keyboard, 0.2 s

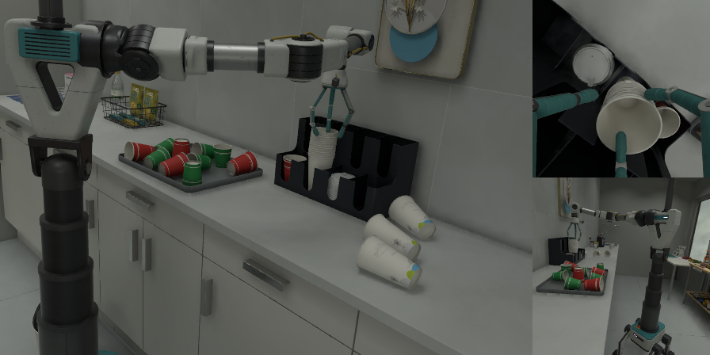R 229 362 1626, 0 100 0, -81 0 58, 69, tips 0 -41 199, 36 21 200, -35 20 199. Base. Camera 1486, 2 31 95, 100 -8 0

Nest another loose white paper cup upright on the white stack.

> d1 q1 z6 thumb 0 -2 0 index 2 0 0 middle -2 2 0
